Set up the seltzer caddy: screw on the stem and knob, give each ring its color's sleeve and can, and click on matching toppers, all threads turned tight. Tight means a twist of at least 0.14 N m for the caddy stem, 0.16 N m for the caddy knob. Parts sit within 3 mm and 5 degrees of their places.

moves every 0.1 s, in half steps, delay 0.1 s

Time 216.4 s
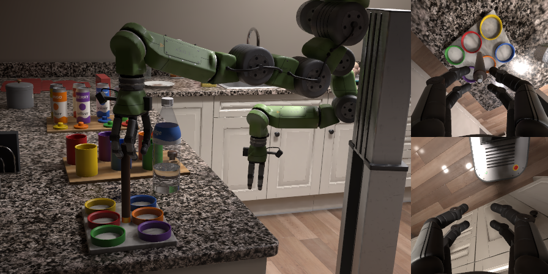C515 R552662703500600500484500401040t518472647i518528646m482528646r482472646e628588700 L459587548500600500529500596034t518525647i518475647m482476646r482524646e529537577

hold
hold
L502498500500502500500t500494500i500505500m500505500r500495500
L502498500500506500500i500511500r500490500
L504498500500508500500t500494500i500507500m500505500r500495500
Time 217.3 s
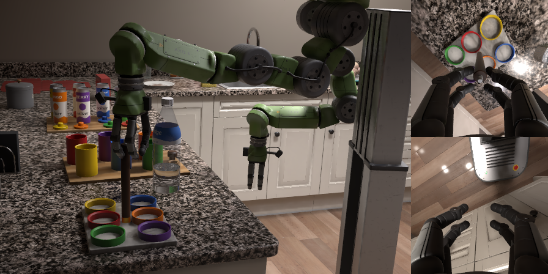C515 R552662703500600500484500401040t518472647i518528646m482528646r482472646e628588700 L458587548500600500541500591019t518517648i518482647m482484646r482515646e528537577

L493498487500602500500t500480490i500530485m500525487r500475487
L489498489500616500500t500486493i500522490m500512494r500487494
Re498502500 L487496491500618502500t500487494i500520492m500507497r500492497e481516490
Re496502500 L486496495500618502500t500488495i500518493m500506498r500494498e481516492
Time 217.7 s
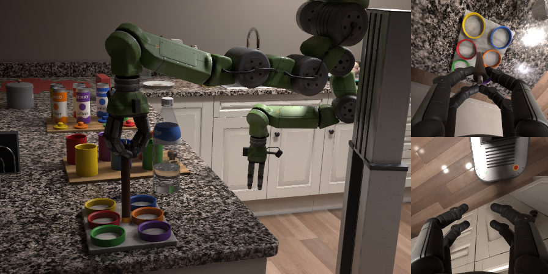C515 R551662703500600500484500401040t518472647i518528646m482528646r482472646e628588700 L457587546501600500587499550015t519516646i518485646m482494642r482505642e526539576

Re498500500 L486496499500618500500i500517493m500505498r500494497e480512496
L484496502500618500500
L486496505500618500500i500516493r500495497
L487496509500618502500t499488495m500505498
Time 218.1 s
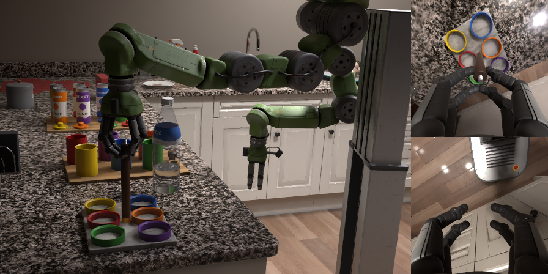C515 R551662703500600500484500401040t518472647i518528646m482528646r482472646e628588700 L453587546501600500594499467016t519517646i518485646m482493643r482505642e522542575

L489498511500618502500r500495498
L491498515500618500500
L495496516500618500500
L496496518500618500500
